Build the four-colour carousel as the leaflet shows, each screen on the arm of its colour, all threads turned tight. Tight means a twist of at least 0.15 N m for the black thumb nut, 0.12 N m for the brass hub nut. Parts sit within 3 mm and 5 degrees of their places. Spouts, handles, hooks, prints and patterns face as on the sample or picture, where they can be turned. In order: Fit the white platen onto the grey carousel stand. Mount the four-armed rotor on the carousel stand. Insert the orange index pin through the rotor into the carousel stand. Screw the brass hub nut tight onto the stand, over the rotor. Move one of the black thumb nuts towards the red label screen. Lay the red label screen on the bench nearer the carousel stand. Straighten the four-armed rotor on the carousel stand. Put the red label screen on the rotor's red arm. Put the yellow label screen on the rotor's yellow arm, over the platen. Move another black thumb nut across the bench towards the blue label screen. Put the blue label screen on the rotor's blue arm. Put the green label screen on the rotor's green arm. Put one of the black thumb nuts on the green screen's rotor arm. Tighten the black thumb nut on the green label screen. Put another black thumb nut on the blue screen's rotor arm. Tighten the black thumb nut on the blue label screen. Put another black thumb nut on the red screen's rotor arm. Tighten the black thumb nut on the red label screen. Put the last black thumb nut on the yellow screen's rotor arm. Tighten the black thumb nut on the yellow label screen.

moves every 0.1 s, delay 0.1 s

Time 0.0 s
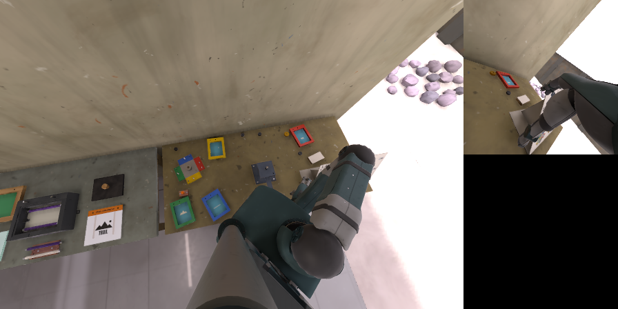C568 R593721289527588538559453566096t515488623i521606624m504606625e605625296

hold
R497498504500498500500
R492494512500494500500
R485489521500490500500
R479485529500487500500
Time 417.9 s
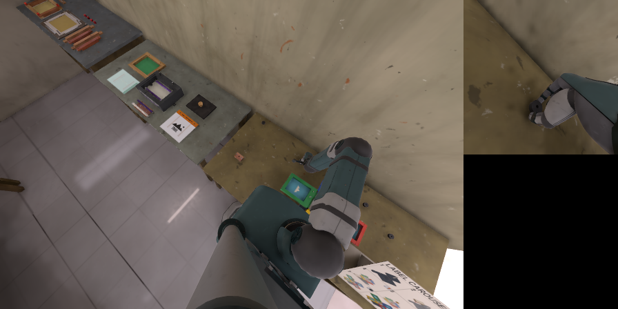C568 R623759340500600500557500582012t515528624i515566625m507544573e600620301

Rt502514496i502486496m500500497
Rm500500497
Rm500500497
Rm500500497
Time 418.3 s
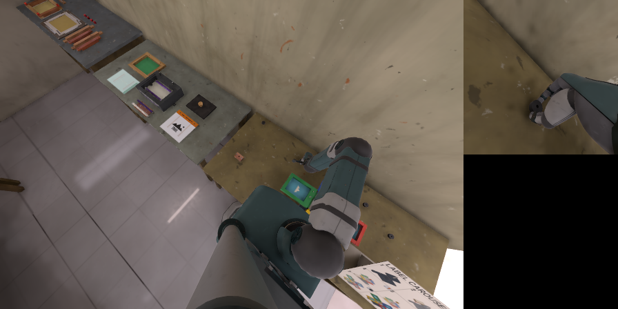C568 R623759340500600500557500582011t515529624i516565625m507544569e600620301

hold
Ri502486496m500500497
R500495500e500495500
R500486500m500500497e500487500
R500479500e500479500
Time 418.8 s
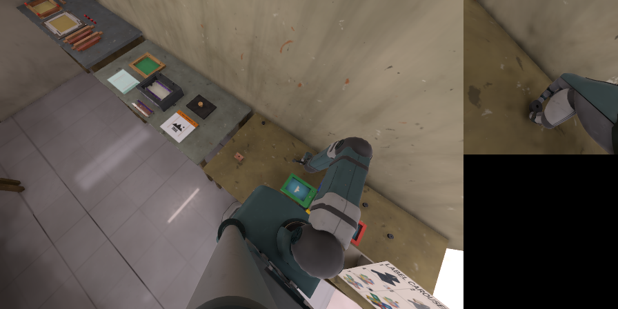C568 R623759340500600500557500582011t515529624i516565625m507544565e600621301

R500475500e500476500
R500475499m500501498e500475500
R500478500e500478500
R500485500e499485500
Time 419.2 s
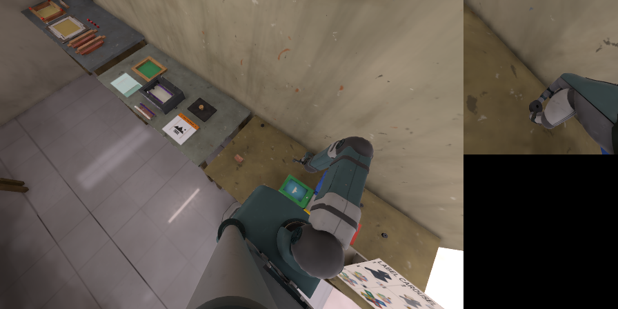C568 R623758340500600500557499582011t515529624i516565625m507544563e600620301

hold
hold
hold
hold
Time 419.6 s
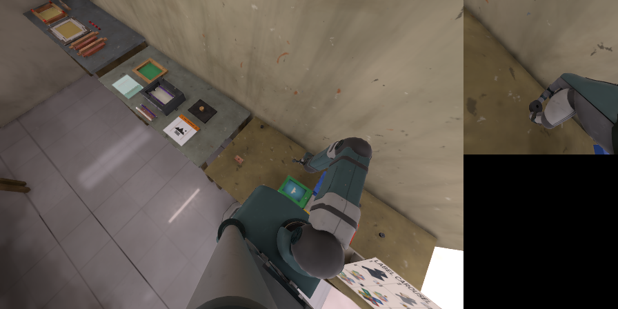C568 R623759340500600500557500582012t515529624i516565625m507545562e600620301

hold
R499490495500501500500
R498479489
R497468484500502500500
R497460479500502500500
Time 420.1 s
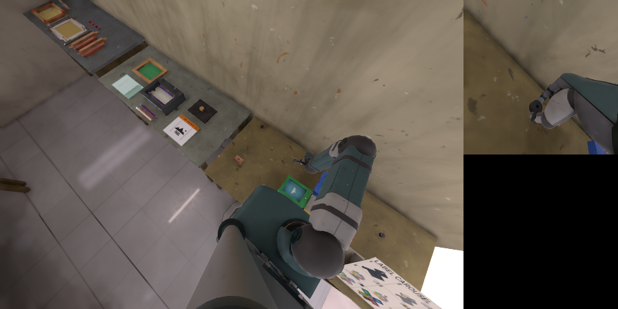C568 R623755338500600500558499582012t515529624i516565625m507545562e601615300

R496456474500503500500
R495456470500503500500
R494461463499504501500
R494469457499506501500
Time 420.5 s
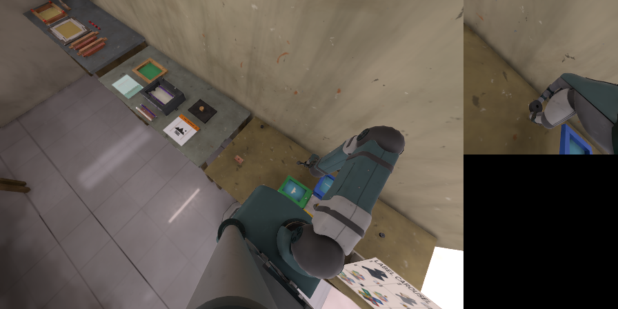C568 R621737328501600501561499579012t515529624i516565625m507545562e603596298

R493481451500507501500
R492493447500508500500
R492501445499509500500t503514496
R492505445499510500500
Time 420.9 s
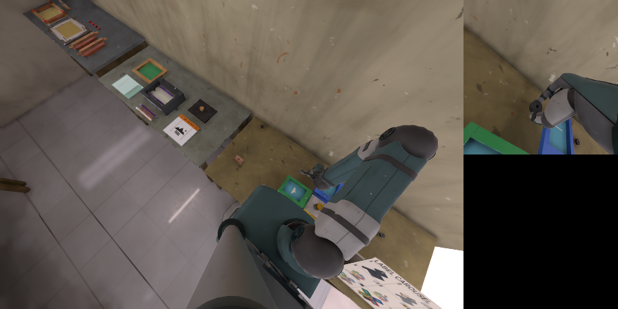C568 R618728308500600501569499572012t515529624i516565625m507545562e608588291

R493510447500511500500
R493514450500511500500
R494513456499510500500
R495511464499509500500
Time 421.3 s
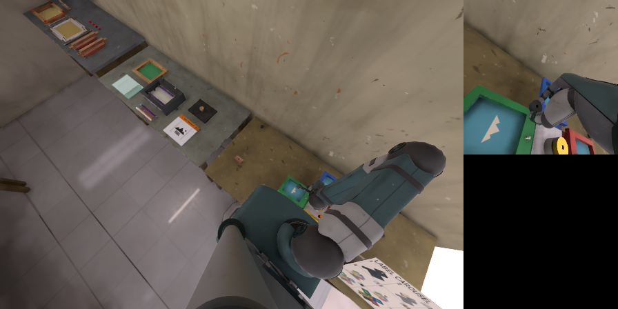C568 R614732286500600501579499561012t517529624i516565625m507545562e618596283

R497511478499506500500
R499512490
R501508497
hold
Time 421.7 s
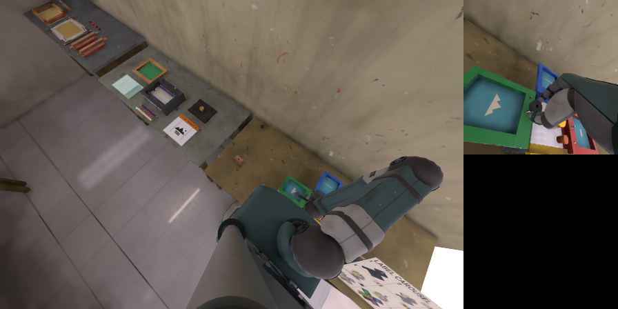C568 R613737275500600500584500554012t517529624i516565625m507545562e623604277

hold
hold
R500501500
R500503500500501500500
